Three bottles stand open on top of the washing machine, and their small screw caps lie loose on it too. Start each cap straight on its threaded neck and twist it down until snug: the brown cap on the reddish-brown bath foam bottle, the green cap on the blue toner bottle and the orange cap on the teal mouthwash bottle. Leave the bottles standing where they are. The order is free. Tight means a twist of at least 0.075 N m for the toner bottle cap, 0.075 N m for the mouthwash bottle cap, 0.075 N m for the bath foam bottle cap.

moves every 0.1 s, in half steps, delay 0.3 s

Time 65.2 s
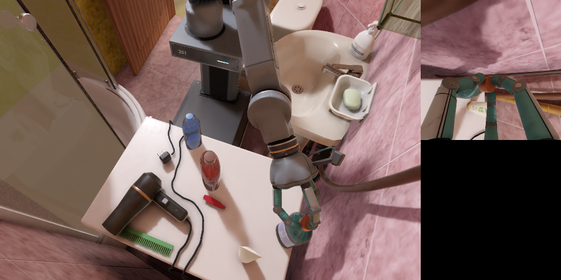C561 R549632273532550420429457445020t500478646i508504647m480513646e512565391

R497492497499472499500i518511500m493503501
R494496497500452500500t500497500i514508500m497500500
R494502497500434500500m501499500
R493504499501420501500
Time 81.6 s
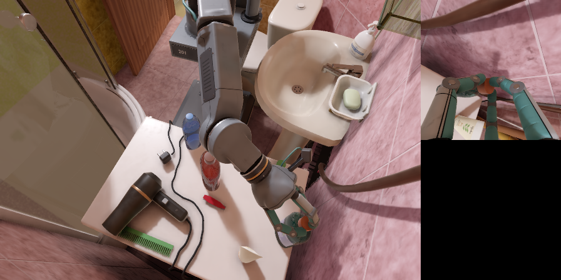C561 R549632272567548444462457418016t500480645i504503645m481513646e500578381

R500512506503548503500m536475469
R500510506503540503500
R500512506503532503500
hold
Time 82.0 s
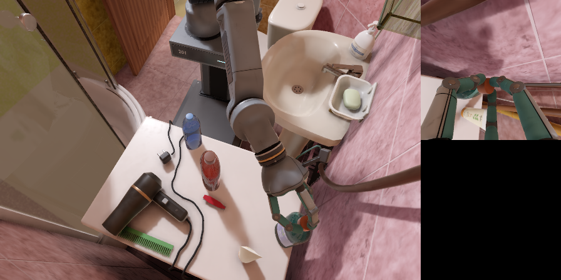C561 R549632272546548426439457434016t500480645i504503645m481513646e506568388

hold
hold
hold
hold
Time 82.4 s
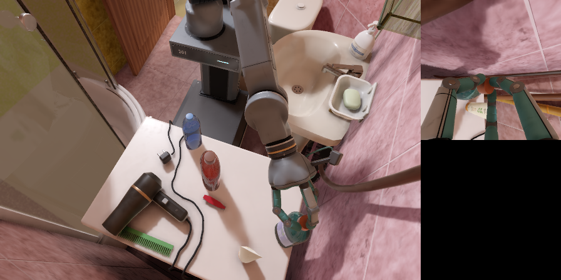C561 R549632273534549419429457444016t500480645i504503645m481513646e511565391

hold
R497508503t500515493i479489484m520486488
R497504503t500499500i499500500m501500500
R497500503t500498500i502501500m498501500
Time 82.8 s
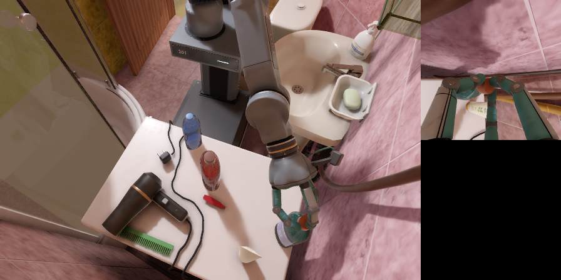C561 R549632273533549419429456445016t500480645i504503645m481513646e512565391

R497498503t500496500i504502500m497502500
R499496501501492501500t500490500i515508500m491504500
R497496500500480500500t500487501i524514500m490504500
R496496499500466500500t500491501i519511500m494501500
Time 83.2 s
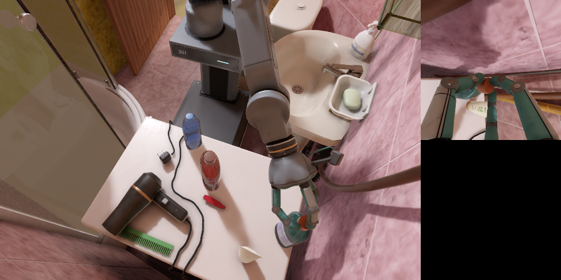C561 R549632273532550419429457445021t500477645i506504646m479515646e512565391

R496500499500454500500t500500501i511506501m500499501
R494504500501442499500
R494504500501434501500m502498500
R493504499501428501500t500501500
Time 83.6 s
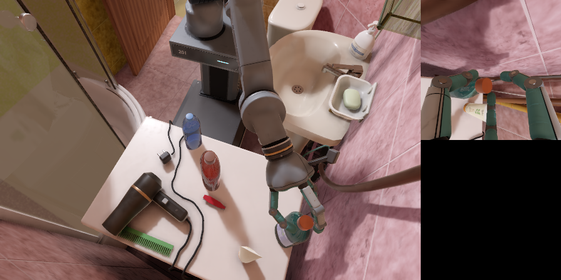C561 R549631272541549423436456437049t500466646i526515646m471518646e509565390

R493504499501428501500
R493504499500434500500
R492506500500444500500
R492504503500462500500
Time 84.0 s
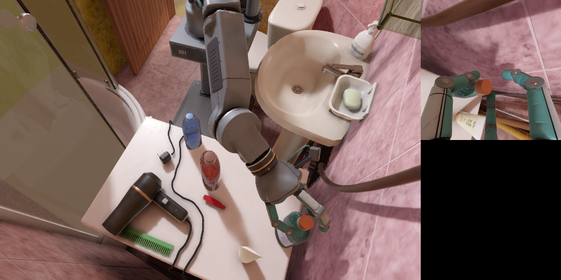C561 R549631272565550442461456419046t500469646i527516647m473515646e502573384

hold
hold
hold
hold
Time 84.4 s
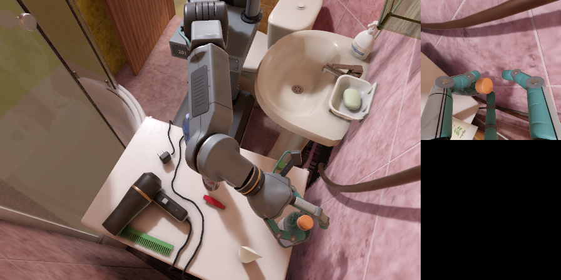C561 R549632273578550463486457411046t500469646i527516647m473515646e496593375

hold
R500504500t500505500i495497500m504498500
R499504501
R499504501i495497500m504498500
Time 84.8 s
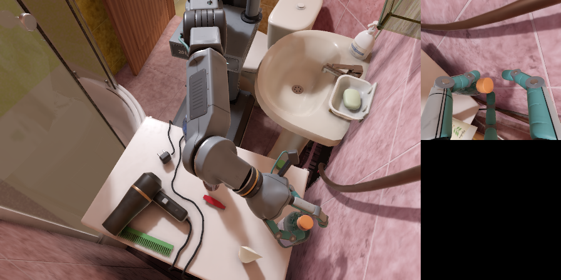C561 R548632273579550465488457411046t500469646i527516647m473515646e496597374

Rt500505500i495497500m504498500
R499502501t500505500i495497500m504498500
Ri495497500m504497500
Rt500499500i495497500m499500500
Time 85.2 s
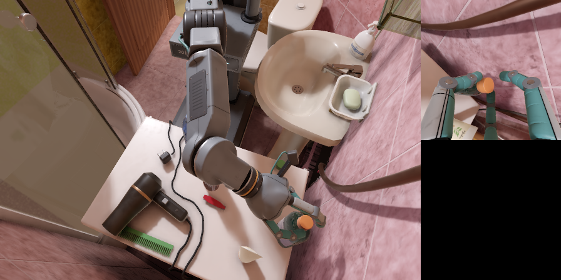C561 R548632273579550465488457411036t500474646i522513647m477513646e496597374

Rt500499500i495497500
Ri495497500
Ri495497500
Ri495497500
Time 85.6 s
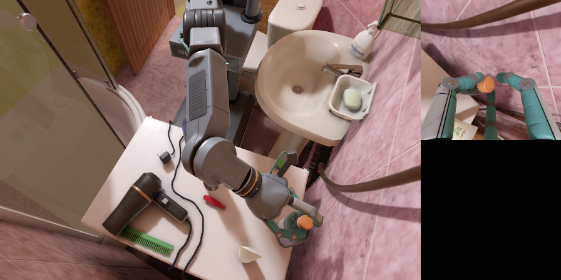C561 R548632273579550465488457411030t500476647i517510647m478513647e496597374

Ri495497500
Ri495497500
Ri494497500
Ri494497499
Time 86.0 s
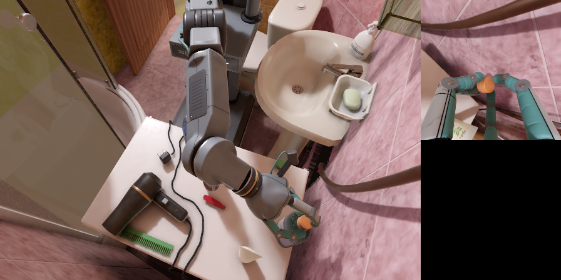C561 R548632273579550465488457411026t500476647i511506647m477514647e496597374

R499504501t500513495i485491490m516490493
R501508501t500525487i473484475m530482481
R501510501t500525487i473484474m530482481
R501512501500512500500t500526485i471483471m532480477
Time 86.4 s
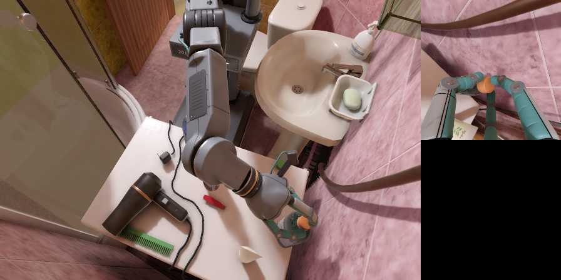C561 R548632273579550465488457411022t500476647i506504648m477513647e496597374

R501516501500524500500t500528484i468481467m534478474
R502520504501540501500t500530481i466480462m537476470
R502522504501550501500
R502526507503558503500
